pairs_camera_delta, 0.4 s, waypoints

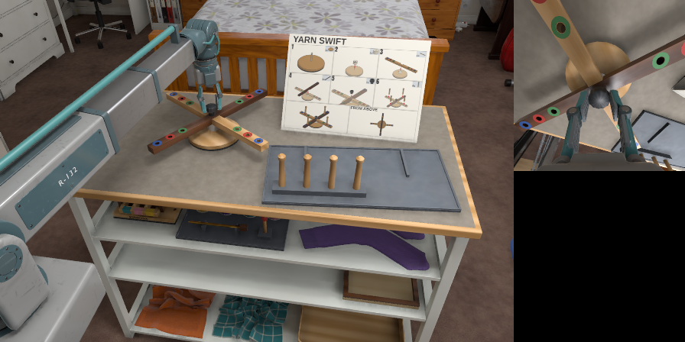R -140 -201 1325, 4 78 62, 95 -23 22, 34. Base. Camera 778, -4 -78 -62

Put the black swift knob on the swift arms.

position x=+0 y=+0 z=+0 rotation rx=+0.7 ry=+19.3 rz=+15.9 grip=+13
